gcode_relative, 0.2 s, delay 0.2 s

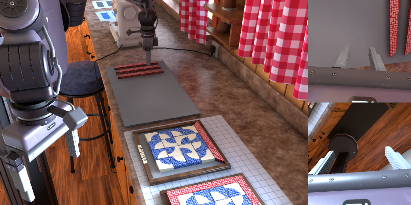R 468 -335 361, 0 0 -100, 0 -100 0, 110. L 178 598 137, 2 -4 -100, -43 90 -5, 40. Base. Camera 826 -625 762, -39 76 -53, 90 44 -2

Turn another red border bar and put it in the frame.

T2 G91 G1 X-29.7 Y23.7 Z0.2 A0.6 B0.6 C5.2 S40.4
